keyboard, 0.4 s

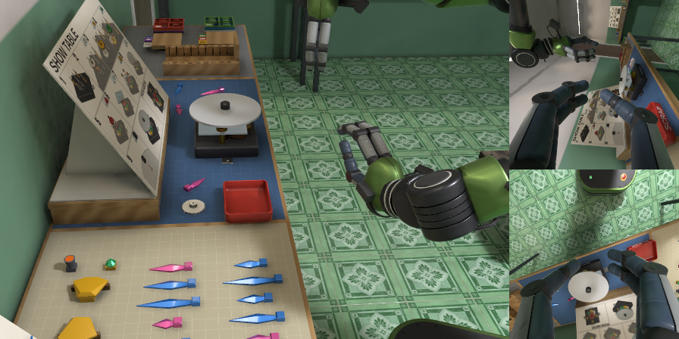R 134 382 975, 0 100 0, -20 0 -98, 40, tips 0 -29 145, 12 28 146, -12 28 146. L 166 434 745, -36 -18 92, -7 98 16, 16, tips 0 17 145, 12 -16 147, -12 -16 147. Base. Camera 625, 1 56 83, 100 -2 0

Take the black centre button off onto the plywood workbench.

B 78 -90 9.1
